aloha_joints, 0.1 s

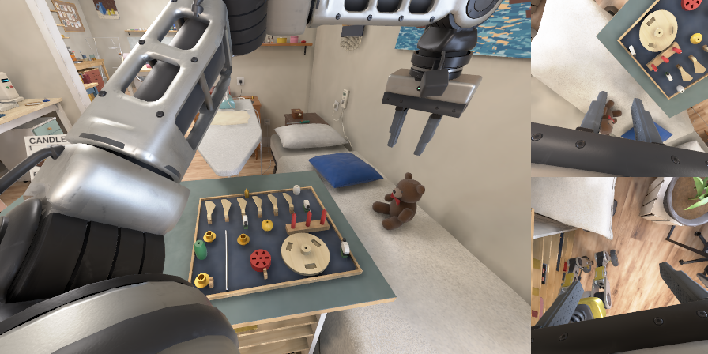R joints 161 65 -120 108 128 -115 44, 300 -320 455, 0 0 -100, 0 -100 0, 110. L joints 130 25 -123 74 122 -83 41, 535 173 370, 14 2 -99, -6 100 1, 36. Torso joints 415. Base. Head 50 34. Camera 97 68 537, 53 63 -56, 77 -64 0
[2.274, 0.437, -2.152, 1.288, 2.137, -1.452, 0.724, 0.33, 2.814, 1.137, -2.101, 1.885, 2.236, -2.012, 0.764, 1.00, 0.415, 0.000, 0.000, 0.000, 0.871, 0.593]

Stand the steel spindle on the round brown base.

[2.258, 0.522, -2.196, 1.542, 1.971, -1.242, 0.940, 0.27, 2.814, 1.137, -2.101, 1.885, 2.235, -2.012, 0.764, 1.00, 0.415, 0.000, 0.000, 0.000, 0.870, 0.593]
